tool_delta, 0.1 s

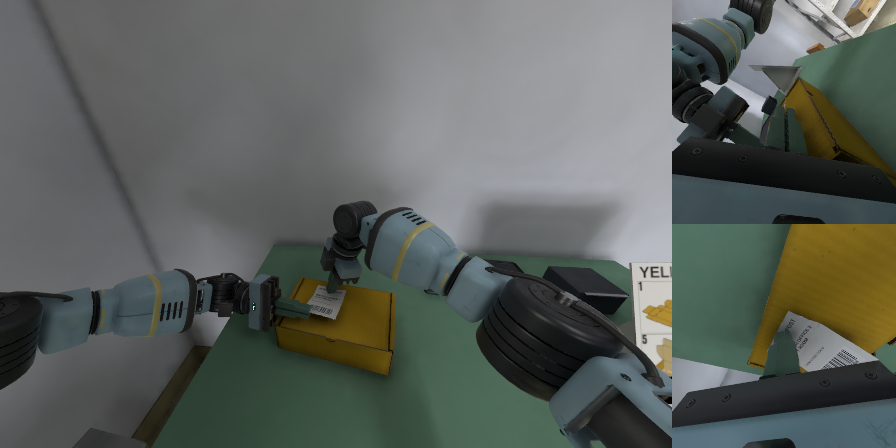R -11 405 425, -25 97 7, 34 16 -93, 0. L -68 391 340, 97 1 -25, -9 95 -30, 2. Base. Camera 500, 0 47 89, 100 0 0

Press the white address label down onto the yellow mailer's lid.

R503501503499500500501 L499498500501501500509 B500500500
